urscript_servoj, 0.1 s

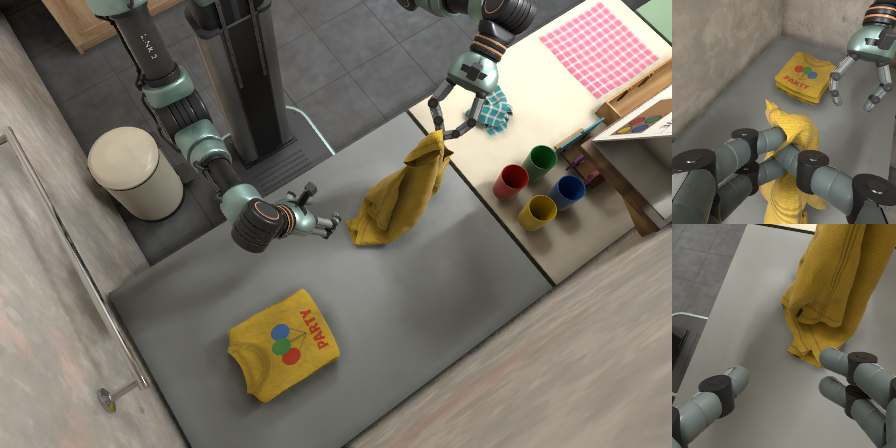R joints 18 3 90 42 -110 -3, 484 -115 200, -11 59 -80, 96 26 6, 49, tips 0 -34 146, 12 33 147, -12 33 147. L joints 17 17 112 64 -91 49, 535 136 367, 34 -73 -59, -91 -42 0, 0, tips 0 4 142, 12 -6 145, -12 -6 144. Torso joints 848. Base. Camera 813 -303 1197, -27 19 -94, 56 83 1
servoj([0.3128, 0.0466, 1.5628, 0.7313, -1.9194, -0.0524]) # right
rq_move(155) # right
set_thumb([0.000, -0.034, 0.146]) # right
set_index([0.012, 0.033, 0.147]) # right
set_middle([-0.012, 0.033, 0.147]) # right
servoj([0.2969, 0.3049, 1.9618, 1.1105, -1.5871, 0.8537]) # left
rq_move(255) # left
set_thumb([0.000, 0.004, 0.142]) # left
set_index([0.012, -0.006, 0.145]) # left
set_middle([-0.012, -0.006, 0.144]) # left
set_torso([0.848])
set_base([0.000, 0.000, 0.0000])

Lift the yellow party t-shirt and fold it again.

servoj([0.3261, 0.0592, 1.4921, 0.8148, -1.9050, -0.1978]) # right
rq_move(154) # right
servoj([0.3216, 0.3016, 1.9765, 1.1287, -1.6005, 0.8813]) # left
set_thumb([0.000, -0.011, 0.133]) # left
set_index([0.012, 0.008, 0.137]) # left
set_middle([-0.012, 0.008, 0.137]) # left
